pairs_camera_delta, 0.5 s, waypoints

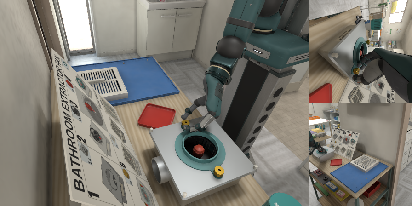R 94 53 560, -71 58 41, 15 68 -72, 27, tips 15 26 124, 21 67 125, 4 68 125. Base. Camera 496, 5 -77 -64

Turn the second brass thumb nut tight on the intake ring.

position x=+0 y=+0 z=+0 rotation rx=-0.3 ry=+1.2 rz=-0.1 grip=-12 thumb thumb_x=+0 thumb_y=+5 thumb_z=+0 index index_x=+0 index_y=-7 index_z=+1 middle middle_x=+0 middle_y=-7 middle_z=+0
